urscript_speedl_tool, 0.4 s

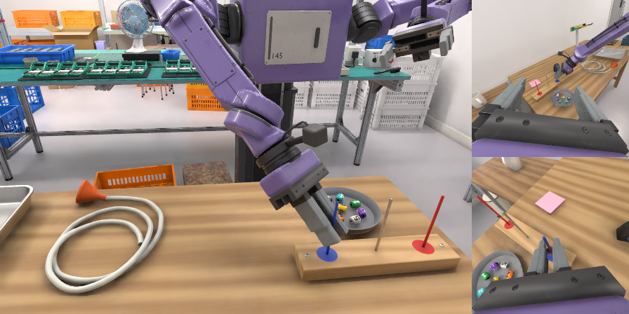R 147 313 357, 56 66 -49, -66 0 -75, 15. L 354 104 647, -52 21 -83, -75 34 56, 94. Camera 1162, 1 47 88, 100 -1 0

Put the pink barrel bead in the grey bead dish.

speedl(in_tool([0.119, -0.002, -0.106, 0.00, 0.00, 0.00]), a=5) # right
rq_move(233) # right
speedl(in_tool([0.000, 0.000, 0.000, 0.00, 0.00, 0.00]), a=5) # left
rq_move(0) # left
